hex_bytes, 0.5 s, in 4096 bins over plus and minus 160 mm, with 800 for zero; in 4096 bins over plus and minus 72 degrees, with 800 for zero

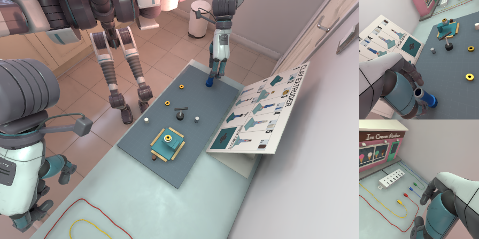R -246 431 36, 0 100 0, -38 0 -93, 18, tips 24 32 134, 26 85 135, 8 54 93. L 189 574 569, 0 100 0, -14 0 99, 38, tips 21 -28 153, 33 -87 154, 9 -87 154. Camera 689, 5 88 47, 100 -6 0

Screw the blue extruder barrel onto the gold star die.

8017FF800800800800D9C800800800800800800800800800803801819800800800BE67FE7B97FF80082E800800834800
